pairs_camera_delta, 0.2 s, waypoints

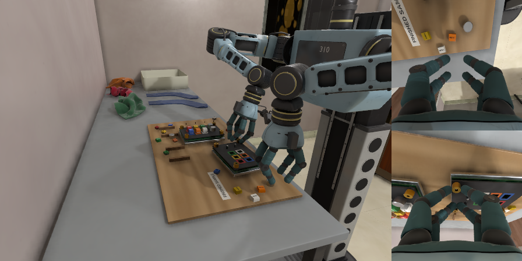R 142 25 812, -34 91 23, 40 36 -84, 14, tips 18 -15 132, 19 15 132, -19 7 131, -19 -8 131. L 194 104 547, 0 92 39, 99 -5 11, 23, tips 19 19 131, 19 -20 131, -19 -19 131, -19 19 131. Base. Camera 403, 0 -92 -39

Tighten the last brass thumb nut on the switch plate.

R: position x=+0 y=+0 z=+0 grip=-14 thumb thumb_x=+0 thumb_y=+5 thumb_z=-2 index index_x=+0 index_y=-8 index_z=-3 middle middle_x=+0 middle_y=-4 middle_z=-3 ring ring_x=+0 ring_y=+4 ring_z=-3 | L: position x=+0 y=+0 z=+0 grip=-1 thumb thumb_x=+0 thumb_y=+0 thumb_z=+0 index index_x=+0 index_y=+0 index_z=+0 middle middle_x=+0 middle_y=+0 middle_z=+0 ring ring_x=+0 ring_y=+0 ring_z=+0 | base forward=+0 left=+0 turn_left=+0.0
